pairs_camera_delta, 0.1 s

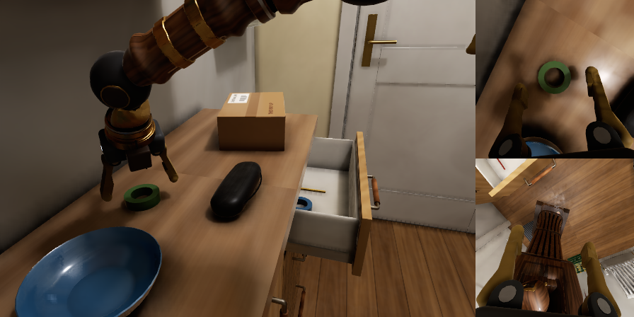R 471 -208 538, 5 89 45, 89 -24 38, 100. L -172 42 523, -13 66 74, 89 -25 38, 100. Camera 486, -4 -89 -45

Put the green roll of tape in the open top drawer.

R: position x=+0 y=+0 z=+0 | L: position x=-2 y=+1 z=+0 rotation rx=-0.1 ry=-0.5 rz=-0.1
